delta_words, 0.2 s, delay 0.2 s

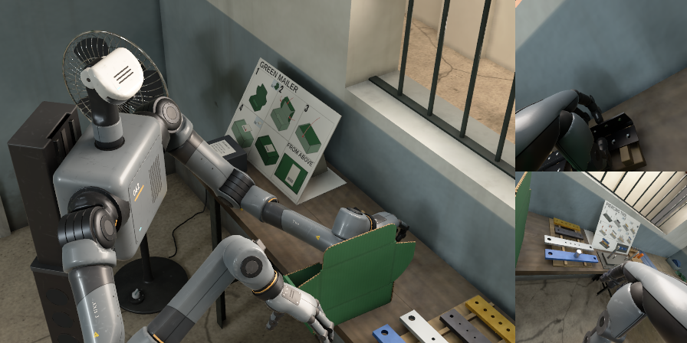R 73 1185 1011, 0 100 0, 98 0 -22, 96, tips 17 -13 122, 29 106 123, 6 107 125, -18 107 121. L 352 1378 1476, 25 95 16, -70 30 -65, 11, tips 17 -28 107, 26 -67 108, 6 -44 67, -13 -41 60. Base. Camera 1414, -1 61 80, 100 1 0

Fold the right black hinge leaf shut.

R right 0 L left 7 near 2 tipleft 1 open 17t500512501i501490500m500501507r500500506 B500500500
